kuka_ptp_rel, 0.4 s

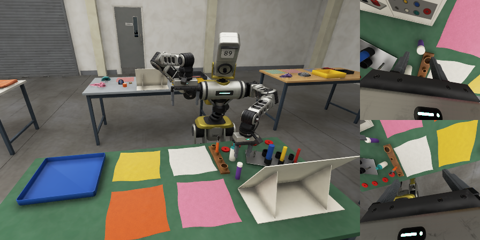R joints -17 137 36 93 -45 97 -152, 389 -300 379, 0 0 -100, 0 -100 0, 110. L joints 100 -5 -105 45 108 -86 50, 544 -28 153, -1 0 -100, 3 -100 0, 53. Torso joints 425. Base. Camera 1303 -429 738, -89 10 -44, 11 99 1

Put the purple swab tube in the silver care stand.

R: PTP_REL {A1 0.01, A2 -0.10, A3 -0.04, A4 0.00, A5 -0.05, A6 0.01, A7 -0.06}
L: PTP_REL {A1 -2.45, A2 -1.07, A3 -0.42, A4 -1.31, A5 -1.37, A6 1.61, A7 -0.13}
